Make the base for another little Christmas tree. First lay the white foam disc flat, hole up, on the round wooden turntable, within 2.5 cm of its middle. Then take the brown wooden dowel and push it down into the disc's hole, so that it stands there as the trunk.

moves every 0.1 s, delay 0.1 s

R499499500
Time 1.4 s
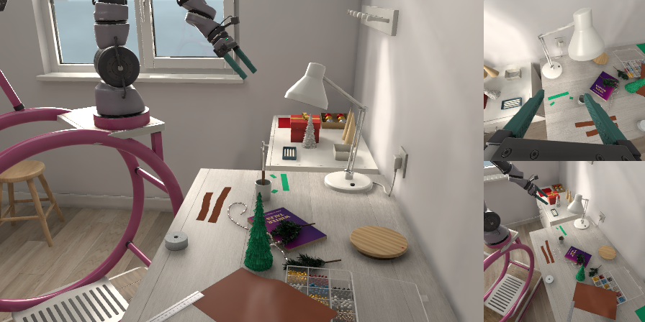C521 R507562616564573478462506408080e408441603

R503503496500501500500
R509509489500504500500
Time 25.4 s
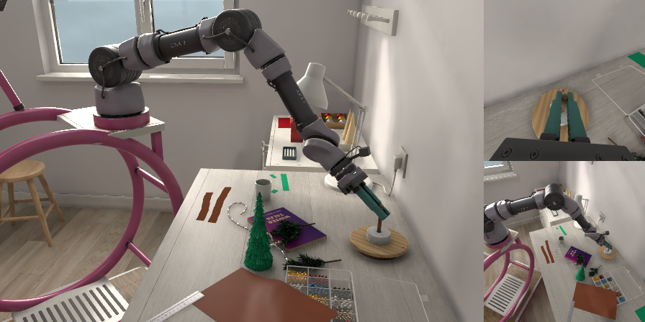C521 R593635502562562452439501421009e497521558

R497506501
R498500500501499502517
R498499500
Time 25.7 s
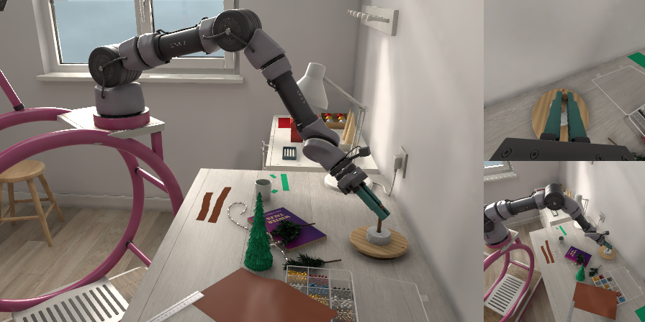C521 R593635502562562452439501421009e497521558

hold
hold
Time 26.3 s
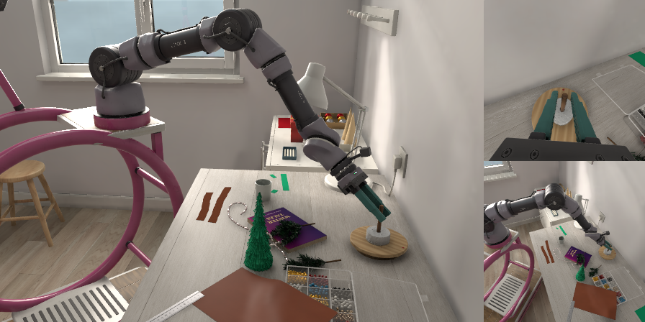C521 R593636502561564453439500420026e496520558

R489482507500502500525
R484473508500504500500
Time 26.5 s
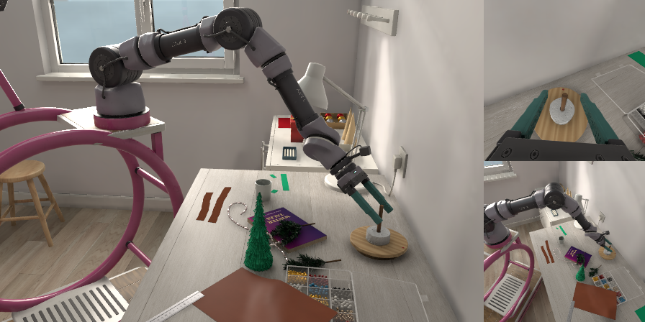C521 R592635503561564453439500421066e496519559

R481468510500505500500
R481465507
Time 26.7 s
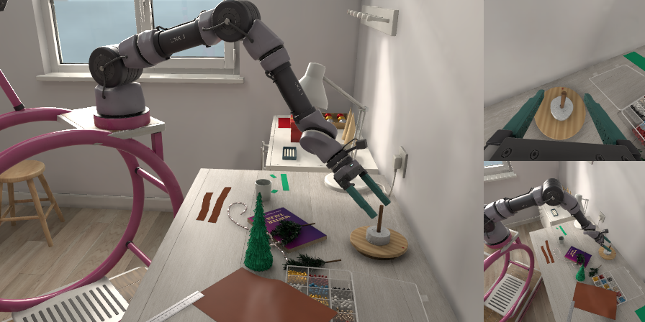C521 R589630504560564452437500422080e495513561

R484466506500499500500
R488471507500497500500
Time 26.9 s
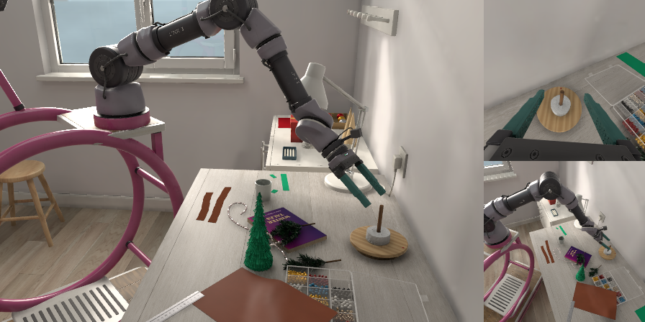C521 R586623506559564450435500424080e493506564

R492476509500497500500
R495484510
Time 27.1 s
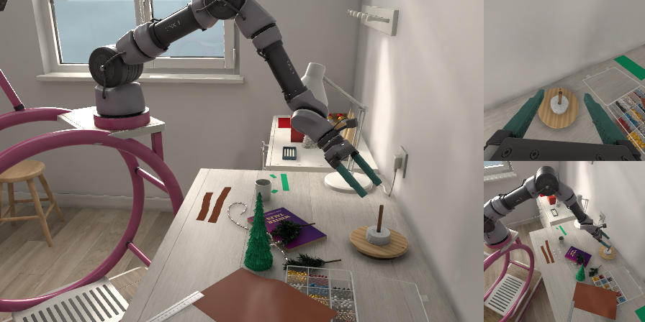C521 R583617507560563451437500423080e490500564

R496489506500499500500
R498494504
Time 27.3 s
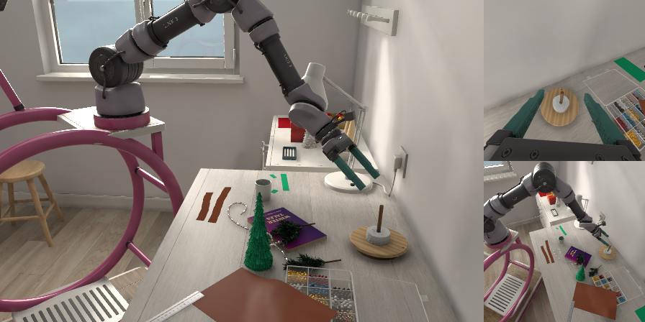C521 R582613509560563452438500422080e488496565

R499495502
hold
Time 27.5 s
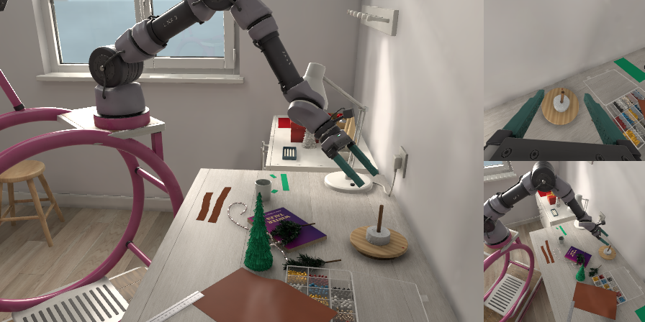C521 R582612510561564452438500422080e488495565

hold
hold
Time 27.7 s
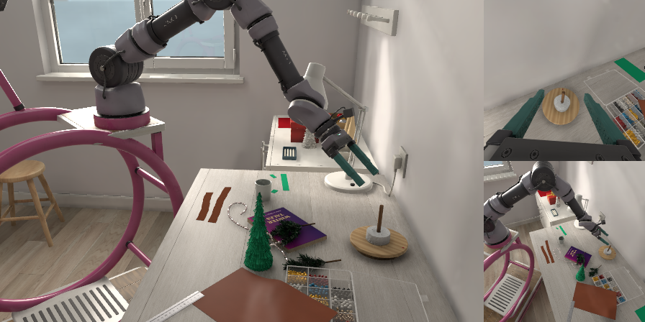C521 R582612510561564452438500422080e488495565

hold
hold
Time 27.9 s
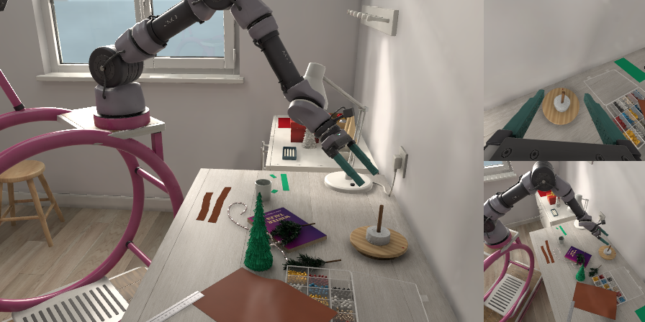C521 R582612510561564452438500422080e488495565

hold
hold
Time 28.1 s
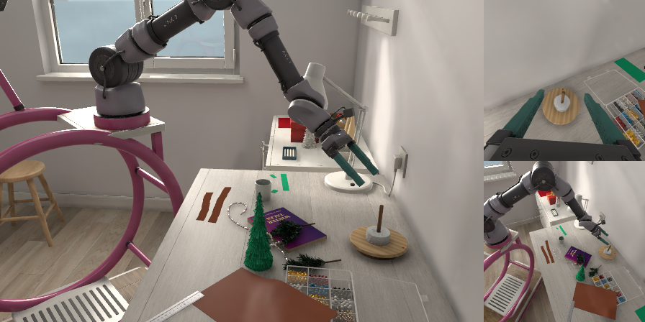C521 R582612510561564452438500422080e488495565

hold
hold
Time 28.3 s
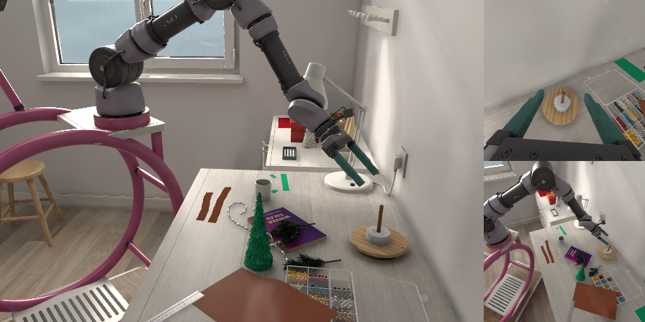C521 R582612510561564452438500422080e488495565

hold
hold
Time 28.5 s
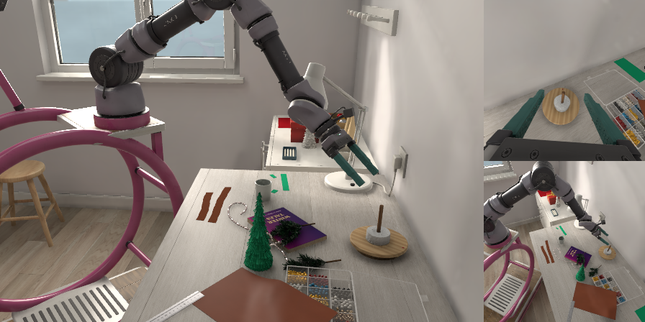C521 R582612510561564452438500422080e488495565

done
